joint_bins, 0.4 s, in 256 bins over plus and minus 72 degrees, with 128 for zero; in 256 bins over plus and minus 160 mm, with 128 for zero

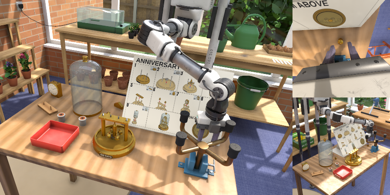R joints 16 94 -106 88 95 -74 53, 741 250 49, 0 0 -100, -32 95 0, 40. Torso joints 652. Base. Camera 1404 226 567, -82 -29 -50, -38 92 9

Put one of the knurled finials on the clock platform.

129 125 126 129 125 130 129 93 128 128 128 128
